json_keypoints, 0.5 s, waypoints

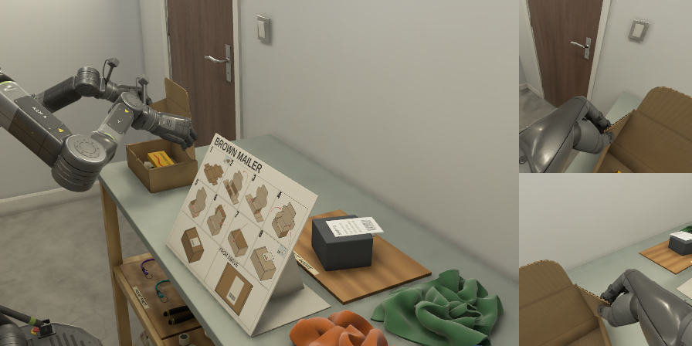R 536 -152 988, 49 57 -67, 76 -65 0, 0, tips 15 38 124, 21 51 126, 4 53 124, -12 49 121, -28 49 109. L 531 117 991, 56 -53 -64, -69 -72 -1, 0, tips 16 -37 125, 22 -51 126, 4 -52 124, -12 -47 122, -27 -50 109. Base. Camera -54 -1701 1571, 43 81 -39, 88 -47 -1
{"right": {"points": [478.0, -220.2, 1068.2, 528.6, -145.7, 988.3, 543.7, -158.8, 988.2], "thumb": [15.0, 37.6, 124.4], "index": [21.5, 51.3, 125.9], "middle": [4.2, 52.5, 124.3], "ring": [-12.2, 49.3, 121.4], "little": [-27.8, 49.3, 109.4]}, "left": {"points": [463.9, 180.4, 1067.6, 524.0, 109.7, 990.8, 537.8, 124.2, 990.9], "thumb": [16.0, -36.8, 124.6], "index": [21.5, -51.4, 125.9], "middle": [3.8, -52.2, 124.2], "ring": [-11.8, -46.6, 121.6], "little": [-27.1, -49.5, 109.3]}, "base": [0.0, 0.0, 0.000]}

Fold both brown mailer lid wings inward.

{"right": {"points": [432.2, -168.3, 1056.7, 510.6, -115.2, 982.2, 519.9, -132.9, 982.0], "thumb": [15.9, 49.3, 120.6], "index": [20.7, 45.7, 124.0], "middle": [4.2, 52.9, 124.4], "ring": [-11.9, 47.5, 120.7]}, "left": {"points": [420.5, 119.7, 1055.2, 503.1, 73.5, 980.8, 511.0, 91.9, 980.7], "thumb": [17.2, -47.7, 121.4], "index": [20.9, -46.3, 123.9], "middle": [3.8, -52.9, 124.2], "ring": [-11.6, -46.4, 121.5], "little": [-27.2, -49.9, 109.3]}}
